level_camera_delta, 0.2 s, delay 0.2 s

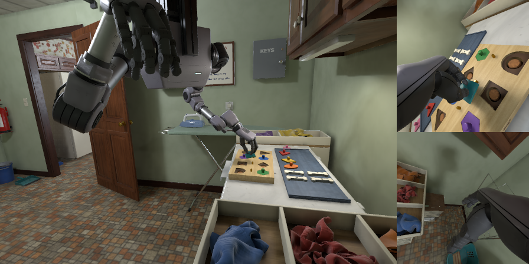R -77 -28 342, 0 100 0, 64 0 -76, 96, tips 15 -12 123, 26 105 124, 5 106 125, -16 106 122, -40 102 103. L 262 369 1053, 16 99 6, -76 8 64, 7, tips 15 -37 124, 21 -59 125, 5 -59 125, -12 -43 56, -28 -40 51. Base. Camera 460, -1 22 97, 100 5 0

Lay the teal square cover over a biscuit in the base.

R500500500 L457517487504527499493t502480492i499510496m500511495r500501501l500500500 B500500500
